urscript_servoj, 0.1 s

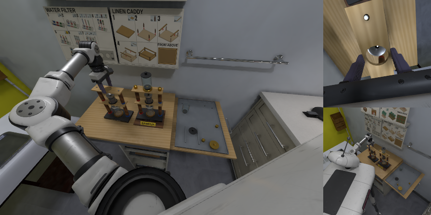R joints -41 103 88 64 80 97 99, 868 91 268, 0 0 -100, -83 55 0, 58. Torso joints 681. Base. Head -21 47. Camera 244 -28 672, 64 -24 -73, -36 -93 0
servoj([-0.7157, 1.7898, 1.5366, 1.1218, 1.3923, 1.6958, 1.7360])
rq_move(121)
set_torso([0.681])
set_base([0.000, 0.000, 0.0000])
set_head([-0.3667, 0.8203])

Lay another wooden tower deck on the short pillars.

servoj([-0.7195, 1.7804, 1.5411, 1.1304, 1.3971, 1.6866, 1.7321])
rq_move(134)
